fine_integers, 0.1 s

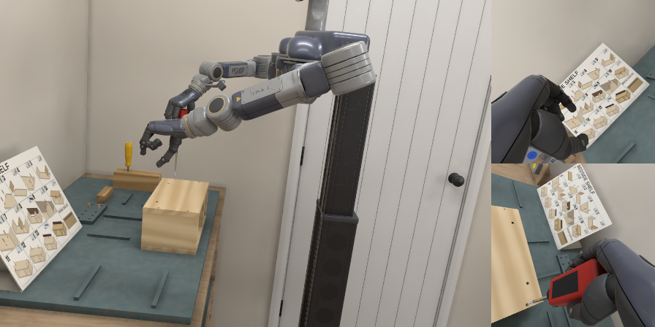R 439 -180 361, 8 2 -100, 70 71 7, 35, tips 0 21 122, 23 67 125, 6 74 127, -13 65 122, -28 63 109. L 436 313 372, 40 -12 -91, -86 30 -42, 22, tips 15 -21 124, 15 -73 125, 7 -43 74, -10 -40 66, -21 -39 59. Base. Camera 209 1471 678, -1 -97 -25, -99 -2 10
43938,-17954,36094,11757,28397,729,3478,26,2051,12248,2264,6696,12542,589,7363,12710,-1274,6533,12196,-2777,6311,10949,43552,31259,37216,-16408,23129,-4912,2214,1496,-2077,12427,1498,-7256,12519,652,-4326,7420,-977,-4020,6610,-2132,-3901,5949,0,0,0

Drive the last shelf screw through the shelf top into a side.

43938,-17868,35542,11766,28442,544,1973,709,4005,11931,2075,5420,12181,545,6309,12418,-1279,6495,12165,-2772,6308,10951,43582,31264,37203,-16400,23124,-4904,2236,1503,-2045,12419,1492,-7285,12504,650,-4328,7431,-983,-4018,6614,-2108,-3904,5960,-2,-6,-3
